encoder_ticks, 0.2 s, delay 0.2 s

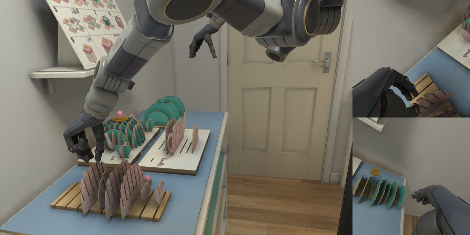R joints 50 70 -52 99 51 -97 27, 540 -269 316, 0 0 -100, 100 0 0, 96, tips 15 -12 123, 21 106 124, 4 106 125, -13 107 122, -28 104 102. L joints 77 99 -118 97 66 -35 53, 483 417 139, -4 -2 -100, -97 -25 5, 13, tips 14 -33 124, 24 -61 126, 6 -61 125, -10 -40 66, -21 -39 60. Torso joints 692. Base. Camera -56 787 436, 56 -77 -32, -82 -57 -6
2615,2850,1462,3169,2632,946,2355,96,15,-12,123,21,106,124,4,106,125,-13,107,122,-28,104,102,2921,3174,704,3156,2793,1655,2649,13,14,-33,124,24,-61,126,6,-61,125,-10,-40,66,-21,-39,60,692,0,0,2048

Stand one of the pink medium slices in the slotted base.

2614,2852,1463,3169,2634,944,2355,96,15,-12,123,21,106,124,4,106,125,-13,107,122,-28,104,102,2879,3170,680,3098,2876,1656,2592,13,14,-33,124,24,-61,126,6,-61,125,-10,-40,66,-20,-39,60,691,0,0,2048
